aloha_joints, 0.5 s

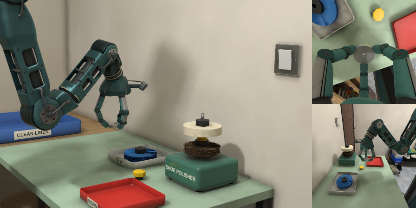R joints -35 8 126 16 -97 162, 355 231 173, 0 0 -100, -49 -87 0, 40, tips 0 -28 152, 25 14 152, -25 15 152. Torso joints 746. Base. Camera 305 -1165 479, 13 98 -17, 99 -13 1
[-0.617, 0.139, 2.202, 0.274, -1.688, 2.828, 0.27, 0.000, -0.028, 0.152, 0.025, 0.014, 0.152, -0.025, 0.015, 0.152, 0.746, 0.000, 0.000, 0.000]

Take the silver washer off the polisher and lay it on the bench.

[-0.648, -0.026, 1.899, 0.272, -1.229, 2.731, 0.17, 0.000, -0.015, 0.147, 0.008, 0.004, 0.145, -0.009, 0.006, 0.145, 0.746, 0.000, 0.000, 0.000]
